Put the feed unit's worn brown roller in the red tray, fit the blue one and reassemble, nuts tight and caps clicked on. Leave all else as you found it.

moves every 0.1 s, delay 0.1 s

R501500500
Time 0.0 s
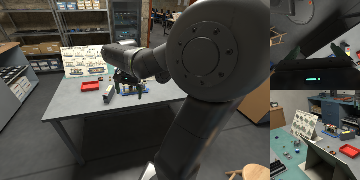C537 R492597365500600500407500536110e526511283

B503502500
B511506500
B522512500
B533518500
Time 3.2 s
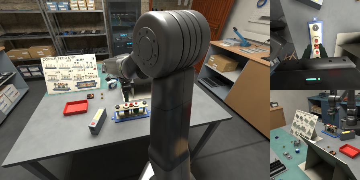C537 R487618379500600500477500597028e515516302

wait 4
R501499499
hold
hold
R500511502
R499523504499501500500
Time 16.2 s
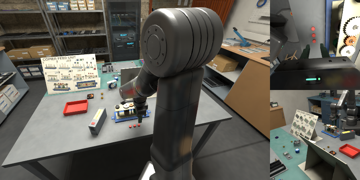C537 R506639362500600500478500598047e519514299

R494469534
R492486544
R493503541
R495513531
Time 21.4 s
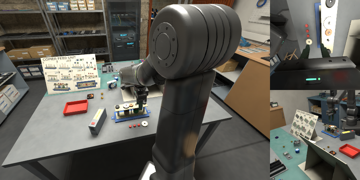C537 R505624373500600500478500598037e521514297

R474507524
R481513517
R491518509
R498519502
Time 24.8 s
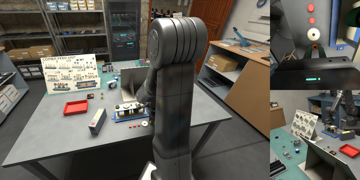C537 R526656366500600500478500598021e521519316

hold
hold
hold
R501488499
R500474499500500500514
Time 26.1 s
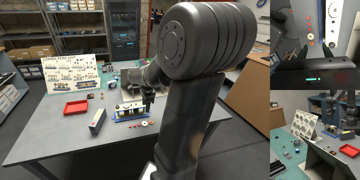C537 R513625371500600500478500598052e523513296

R453501518
R456503516
R465508513
R476513509
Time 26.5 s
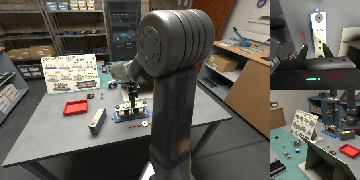C537 R493625378501600500479500598052e515516304

R488517504
R497519501
R501514500
R501507499
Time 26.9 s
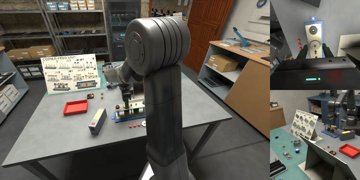C537 R486632381500600500479500598052e510519310

hold
hold
R501499500500500500460
R501499500500500500460
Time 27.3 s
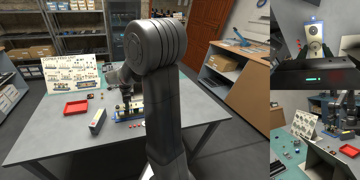C537 R487634381500600500479500598052e510519311

R500500500500500500460
R500500499
hold
R501499499500500500463
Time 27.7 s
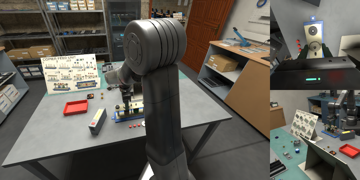C537 R486634381500600500479500598037e510519311

hold
hold
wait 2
R501488499
R501477497
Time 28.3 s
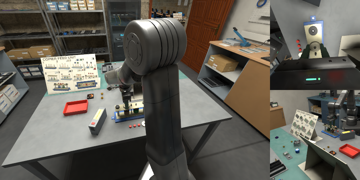C537 R487633381500600500479500598035e510519311

R499476485
R497482471
R495493457
R494507450
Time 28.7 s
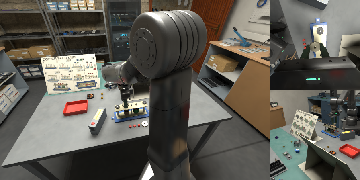C537 R485624373500600500479500598035e514516302

R496526458
R498543472
R499551486
R500550494
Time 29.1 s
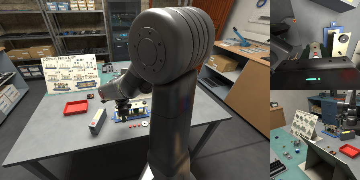C537 R483638357500600500479500598035e514514296

R501541498
R501531499
R501518499
R501507500501500501516
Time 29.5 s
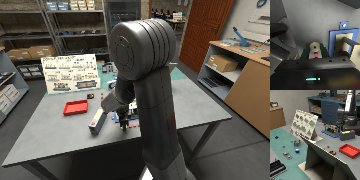C537 R484655356500600499479501598035e504519307

R501501500
hold
hold
hold
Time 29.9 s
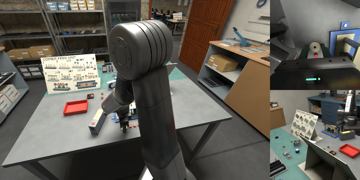C537 R483656356500600500479500598051e503520308

hold
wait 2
R500486500
R500471500500500500486
R500458501
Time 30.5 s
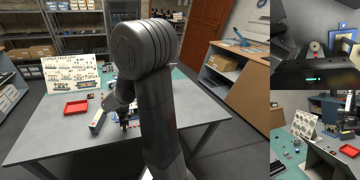C537 R483652356500600500479500598051e504519307

R498450505
R495448512
R491453520
R485469532
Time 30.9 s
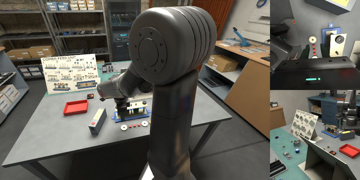C537 R481630360499600501479499598037e514514296

R481487541
R482503538
R487512528
R494517515500499500500
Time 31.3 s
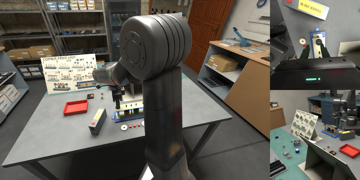C537 R474626375500600500479500598037e509517304

R499518504
R500513500
R500507499
hold
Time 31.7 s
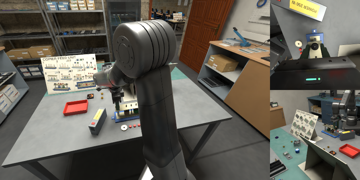C537 R473633378500600500478500598037e505520310

R501500499
R501499499500500500462
hold
hold
hold
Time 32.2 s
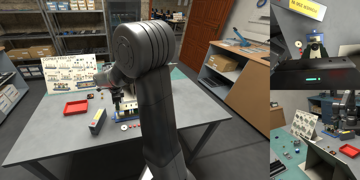C537 R473633378500600500478500598025e505520310

hold
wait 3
R501500500500488500500
R501500500500474500500
R501500500500459500500
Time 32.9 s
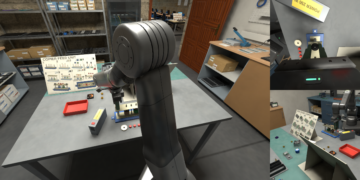C537 R473633378500600500466500594025e505520310

R501500500500447500500
R501500500500442500500
R501500500500441500500
R501500500500441501500
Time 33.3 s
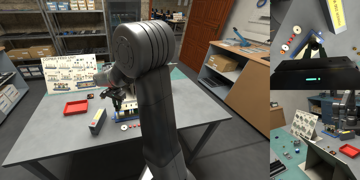C537 R473633378500600500409500542025e504520310

R501500500500442501500
R501500500500442500500
R501500500500441500500
R501500500500441501500
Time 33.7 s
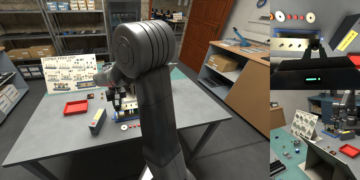C537 R473633378500600500410500456025e505520310

R501500500500442501500
R500500500500442500500
R500500500500441500500
R500500500500441500500
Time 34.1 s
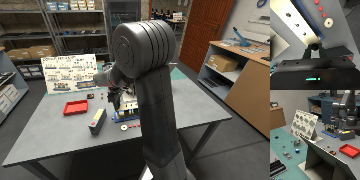C537 R473633378500600500478500402025e504520310

R501500499500441500500
R501500499500441500500
R501500499500442500500
R501500499500442500500
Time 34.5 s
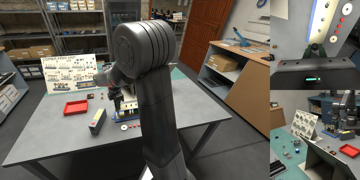C537 R473633378500600500562500422025e505520310

R501500499500441500500
R501500499500441500500
R501500499500444500500
R501500499500454500500
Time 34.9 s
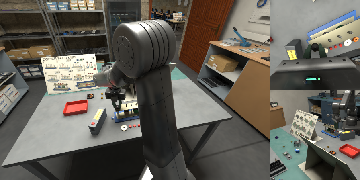C537 R473633378500600500600500499025e505520310

R501500499500467500510
R501500499500482500506
hold
R500499500500499500500
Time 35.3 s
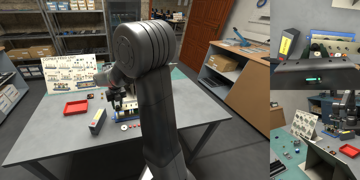C537 R473633378500600500592500539035e505520310

R500499500500502500500
R501499500500513500500
R501499499500526500500
R501499499500540500500
